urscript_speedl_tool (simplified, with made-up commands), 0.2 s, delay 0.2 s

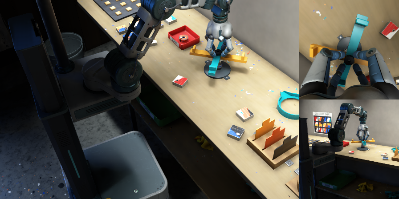R 210 1028 1280, 1 100 1, -65 0 76, 39, tips 0 -29 157, 29 0 157, 0 29 158, -30 0 157. Base. Camera 1961, -6 71 70, 100 9 0

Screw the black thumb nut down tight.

speedl(in_tool([0.000, 0.000, 0.000, 0.03, 0.01, -2.13]), a=5)
rq_move(193)
set_thumb([0.000, 0.000, 0.000])
set_index([0.000, 0.000, 0.000])
set_middle([0.000, 0.000, 0.000])
set_ring([0.000, 0.000, 0.000])
set_base([0.000, 0.000, 0.00])
